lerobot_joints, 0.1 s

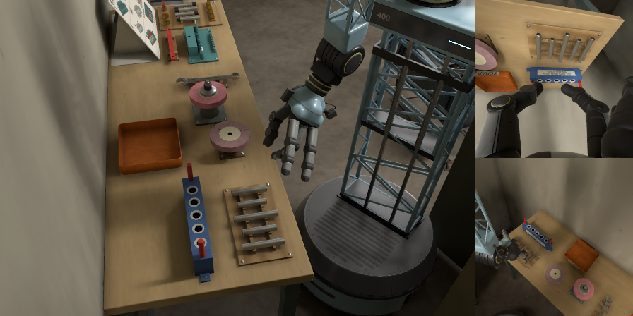R joints -4 44 -9 144 8 -41 -66, 563 -88 1071, 53 -21 -82, 51 86 11, 34, tips 0 -33 176, 30 125 157, 0 24 178, -30 125 157. Torso joints 790. Camera 1247 427 1884, -51 -48 -71, -68 73 -1
{"j1.pos": -3.7, "j2.pos": 44.1, "j3.pos": -8.8, "j4.pos": 143.9, "j5.pos": 8.4, "j6.pos": -40.9, "j7.pos": -66.3, "grip.pos": 22, "thumb_x.pos": 0.0, "thumb_y.pos": -33.1, "thumb_z.pos": 176.1, "index_x.pos": 30.3, "index_y.pos": 124.8, "index_z.pos": 156.7, "middle_x.pos": 0.0, "middle_y.pos": 24.0, "middle_z.pos": 178.1, "ring_x.pos": -30.3, "ring_y.pos": 124.8, "ring_z.pos": 156.7, "t1.pos": 789.7}

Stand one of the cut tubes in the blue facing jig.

{"j1.pos": -1.1, "j2.pos": 52.3, "j3.pos": -5.2, "j4.pos": 143.9, "j5.pos": 12.2, "j6.pos": -53.4, "j7.pos": -64.6, "grip.pos": 15, "thumb_x.pos": 0.0, "thumb_y.pos": -30.1, "thumb_z.pos": 175.2, "index_x.pos": 30.3, "index_y.pos": 123.8, "index_z.pos": 157.7, "middle_x.pos": 0.0, "middle_y.pos": 19.4, "middle_z.pos": 176.6, "ring_x.pos": -30.3, "ring_y.pos": 123.8, "ring_z.pos": 158.2, "t1.pos": 790.5}
